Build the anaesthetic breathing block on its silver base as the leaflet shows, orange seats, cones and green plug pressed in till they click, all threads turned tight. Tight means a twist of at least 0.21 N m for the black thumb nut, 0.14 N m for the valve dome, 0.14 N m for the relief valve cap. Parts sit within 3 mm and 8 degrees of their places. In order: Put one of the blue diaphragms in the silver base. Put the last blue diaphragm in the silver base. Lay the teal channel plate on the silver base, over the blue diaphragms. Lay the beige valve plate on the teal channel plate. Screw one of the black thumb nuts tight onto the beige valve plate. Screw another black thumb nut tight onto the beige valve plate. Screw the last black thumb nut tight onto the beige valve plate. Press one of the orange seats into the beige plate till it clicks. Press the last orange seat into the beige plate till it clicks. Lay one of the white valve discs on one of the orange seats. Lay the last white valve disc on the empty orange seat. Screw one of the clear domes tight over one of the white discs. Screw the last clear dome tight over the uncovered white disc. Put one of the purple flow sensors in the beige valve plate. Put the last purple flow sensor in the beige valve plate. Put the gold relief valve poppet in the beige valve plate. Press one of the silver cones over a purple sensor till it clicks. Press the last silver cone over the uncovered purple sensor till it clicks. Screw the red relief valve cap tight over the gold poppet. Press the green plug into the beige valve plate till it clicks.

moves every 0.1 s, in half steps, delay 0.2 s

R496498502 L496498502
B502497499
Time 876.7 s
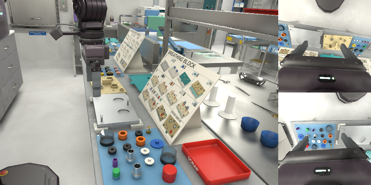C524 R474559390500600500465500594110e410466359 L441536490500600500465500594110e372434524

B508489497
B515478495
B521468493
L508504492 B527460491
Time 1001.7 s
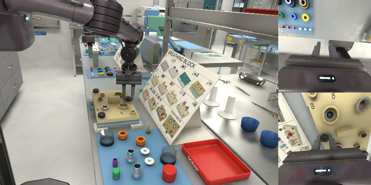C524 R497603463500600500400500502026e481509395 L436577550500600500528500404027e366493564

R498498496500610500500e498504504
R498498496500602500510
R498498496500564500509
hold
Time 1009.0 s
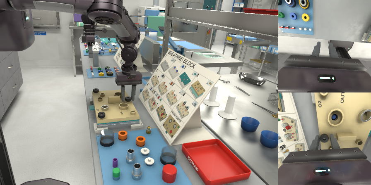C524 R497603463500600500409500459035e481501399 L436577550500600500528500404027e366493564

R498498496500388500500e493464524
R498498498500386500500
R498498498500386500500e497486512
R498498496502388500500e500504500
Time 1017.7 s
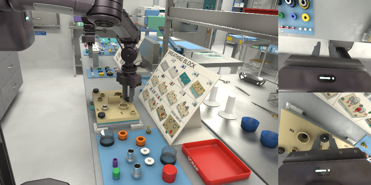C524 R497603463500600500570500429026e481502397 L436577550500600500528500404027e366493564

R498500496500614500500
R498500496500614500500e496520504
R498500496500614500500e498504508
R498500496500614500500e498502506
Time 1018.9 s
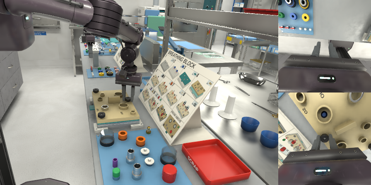C524 R497603463500600500404500527027e480510395 L436577550500600500528500404027e366493564

Re498498506
hold
hold
R500498498502518500500
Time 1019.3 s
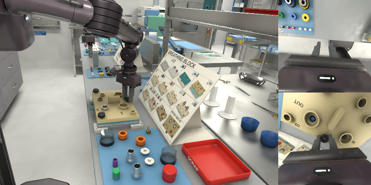C524 R497604463500600500423500563025e480510395 L436577550500600500528500404027e366493564

R500498498502532500500
R498498498500524500500
hold
hold
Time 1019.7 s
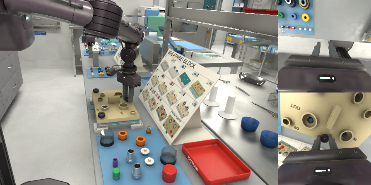C524 R497604463500600500431500573025e480511395 L436577550500600500528500404027e366493564

R498498498500504500511
hold
hold
hold
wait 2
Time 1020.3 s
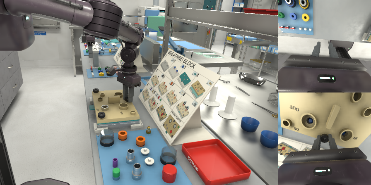C524 R497604463500600500433500574025e480511395 L436577550500600500528500404027e366493564

hold
hold
R500484496e504478506
R500464494500498500500e508456504
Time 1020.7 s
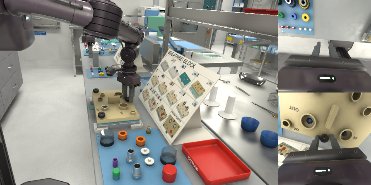C524 R497603463500600500434500575036e480511395 L436577550500600500528500404027e366493564

R497442486500484500500e507440488
R497434470500468500500e509424480
R497460442500440500500e508434458
R496494420500416500511e505458440
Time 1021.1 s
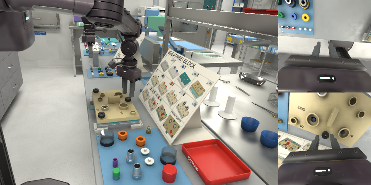C524 R497594461500600500428500569036e482502394 L436577550500600500528500404027e366493564

R496508412500404500500e501472438
R496510410500402500500e497472438
R496510410500402502500
R496510410500400500500
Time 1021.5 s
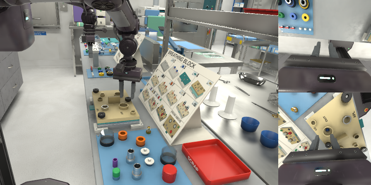C524 R497593444500600500401500511036e483491381 L436577550500600500528500404027e366493564

R496510412500400500500
R496510412500402500500
R496508414500404500500e481500431
R494510420500410500500e479516429
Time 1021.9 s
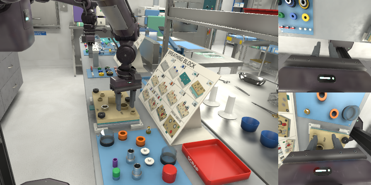C524 R496595425500600500421500439047e481486366 L436577550500600500528500404027e366493564

R495516436500430500500e481528443
R498520456500452500500e488530464
R499522476498474500500e495530482
R500520492e502526500
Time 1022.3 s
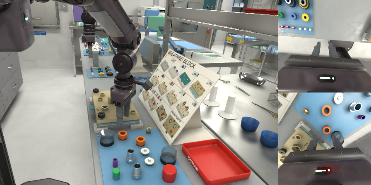C524 R496598409500600501469500405047e476488351 L436577550500600500528500404027e366493564

R498512498 Le506500500
hold
hold
hold
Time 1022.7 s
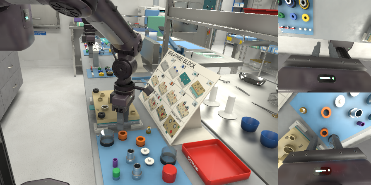C524 R496602408499600499476499403047e475493348 L436577550500600500528500404027e366493564

R498510498
R500524500
R500536500
R498542500
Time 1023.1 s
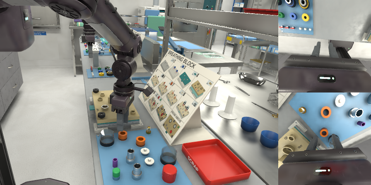C524 R496603408500600499476499403047e475494348 L436577550500600500528500404027e366493564

R498536498
R498522498
R498510498502500498500
hold
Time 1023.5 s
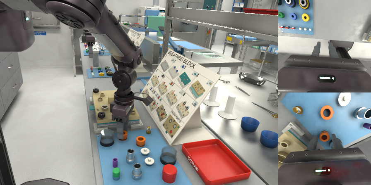C524 R496612408499600499476499403047e477498351 L436577550500600500528500404027e366493564

hold
R500498498500500500460
R500498498500500500460
R498498500500500500460
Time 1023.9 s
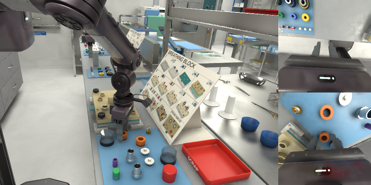C524 R496612408500600500476500403047e476499351 L436577550500600500528500404027e366493564

hold
R498498498
R498498498500500500468
hold
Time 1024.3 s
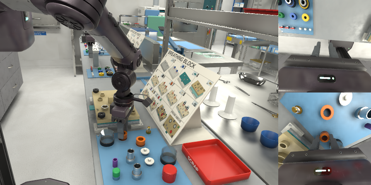C524 R496612408500600500476500403031e477499351 L436577550500600500528500404027e366493564

R500500498
hold
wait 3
R498482498e502488504
R498460498e500476496
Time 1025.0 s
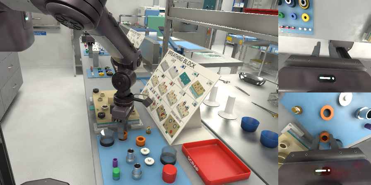C524 R496612408500600500476500403031e477499351 L436577550500600500528500404027e366493564

R498428498e493464484 Le506496500
R496406502500498500500e489456480
R493410530500484500500e503458512
R489430563500468500500
